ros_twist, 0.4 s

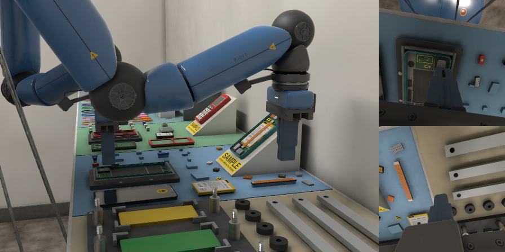R 569 -199 90, 0 0 -100, 0 -100 0, 0. L 248 28 36, 0 0 -100, 2 100 0, 3. Base. Camera 224 -891 314, 22 95 -22, 97 -23 0

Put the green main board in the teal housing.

right_twist: {linear: {x: 0.000, y: 0.000, z: 0.000}, angular: {x: 0.00, y: 0.00, z: 0.00}}
right_gripper: {position: 0.000}
left_twist: {linear: {x: 0.152, y: 0.049, z: 0.006}, angular: {x: -0.01, y: -0.02, z: -0.56}}
left_gripper: {position: 0.044}
cmd_vel: {linear: {x: 0.000, y: 0.000}, angular: {z: 0.000}}
